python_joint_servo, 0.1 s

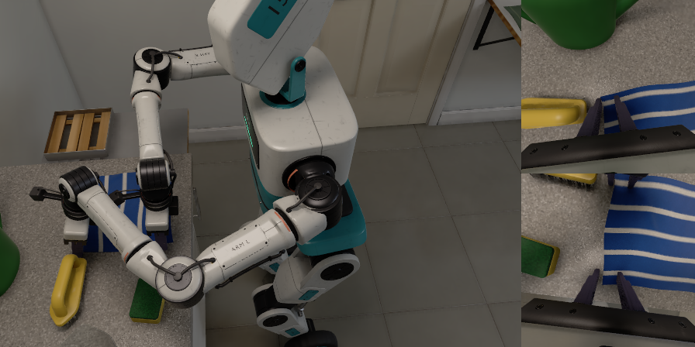R joints 102 -8 -97 83 -83 86 -84, 393 109 14, 10 -4 -99, -10 -99 3, 41. L joints 83 22 -76 81 -111 88 -130, 596 90 16, 29 -6 -95, -10 -99 3, 30. Torso joints 330. Base. Camera 267 754 1021, -12 -61 -78, -98 20 -1
right.servo_j([1.772, -0.141, -1.691, 1.454, -1.455, 1.494, -1.460])
right.gripper.move(0.041)
left.servo_j([1.442, 0.392, -1.321, 1.408, -1.937, 1.531, -2.261])
left.gripper.move(0.030)
torso.move(0.330)
base.move(0.000, 0.000, 0.000)

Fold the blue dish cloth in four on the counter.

right.servo_j([1.766, -0.130, -1.698, 1.466, -1.453, 1.496, -1.461])
right.gripper.move(0.025)
left.servo_j([1.436, 0.379, -1.321, 1.396, -1.931, 1.519, -2.258])
left.gripper.move(0.019)
torso.move(0.329)
